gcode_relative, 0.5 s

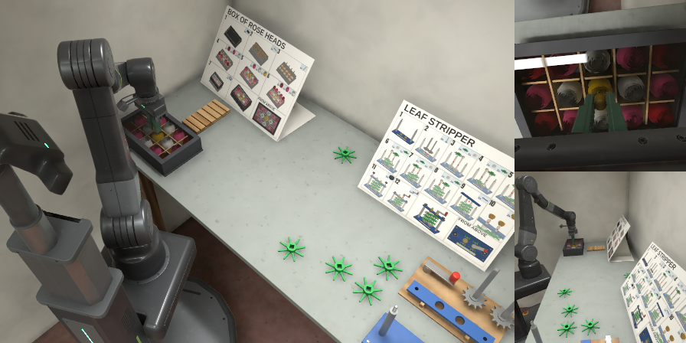R 457 93 76, 0 0 -100, 50 86 0, 15. Base. Camera -513 -497 1151, 62 16 -77, 25 -97 0

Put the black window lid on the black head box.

G91 G1 X0.0 Y0.0 Z0.0 A0.0 B0.0 C0.0 S39.7
